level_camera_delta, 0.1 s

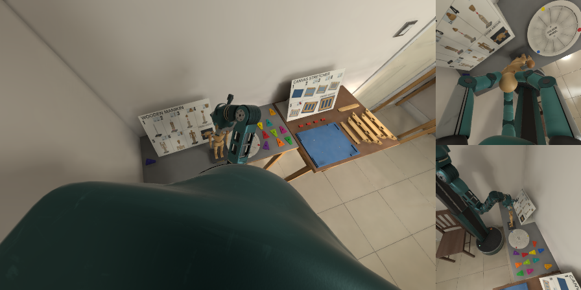R 6 583 386, -19 97 18, 68 26 -68, 28, tips 0 -22 152, 19 11 152, -20 11 152. Base. Head 21 64. Camera 1704, 0 90 45, 100 0 0

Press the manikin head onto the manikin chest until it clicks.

R500503500500500500485t500516493i480489489m520488489 B500500500
